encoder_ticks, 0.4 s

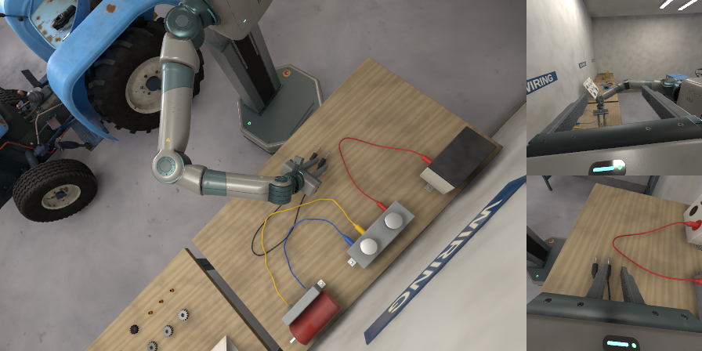R joints 68 63 -80 93 -63 62 -70, 596 -306 79, 3 64 -77, 100 -5 0, 30. L joints 67 23 -10 98 -59 85 -16, 545 87 572, -18 -98 -7, -98 17 10, 128. Torso joints 782. Base. Camera 837 -505 1181, -33 4 -94, 77 59 -24
2822,2764,1140,3104,1330,2758,1255,30,2809,2312,1931,3166,1372,3013,1868,128,782,0,0,2048

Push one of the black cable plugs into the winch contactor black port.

2806,2764,1139,3090,1336,2782,1200,30,2809,2312,1931,3166,1372,3013,1869,128,782,0,0,2048
